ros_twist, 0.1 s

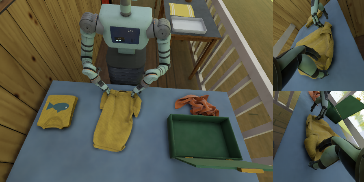R 356 -128 834, 0 0 -100, 57 82 0, 44, tips 13 11 104, 17 67 105, 3 68 105. L 361 104 833, -1 0 -100, -58 81 1, 44, tips 13 -11 105, 18 -68 105, 4 -68 105. Base. Camera 875 85 1697, -53 2 -85, -5 100 5

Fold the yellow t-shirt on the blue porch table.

right_twist: {linear: {x: -0.007, y: -0.008, z: -0.025}, angular: {x: 0.00, y: 0.00, z: 0.00}}
right_gripper: {position: 0.038}
right_thumb: {thumb_x: 0.002, thumb_y: 0.052, thumb_z: 0.000}
right_index: {index_x: 0.000, index_y: -0.031, index_z: 0.000}
right_middle: {middle_x: 0.000, middle_y: -0.012, middle_z: 0.000}
left_twist: {linear: {x: -0.004, y: 0.013, z: -0.025}, angular: {x: 0.00, y: 0.00, z: 0.00}}
left_gripper: {position: 0.041}
left_thumb: {thumb_x: 0.000, thumb_y: -0.021, thumb_z: 0.000}
left_index: {index_x: 0.000, index_y: 0.000, index_z: 0.000}
left_middle: {middle_x: 0.000, middle_y: 0.000, middle_z: 0.000}
cmd_vel: {linear: {x: 0.000, y: 0.000}, angular: {z: 0.00}}
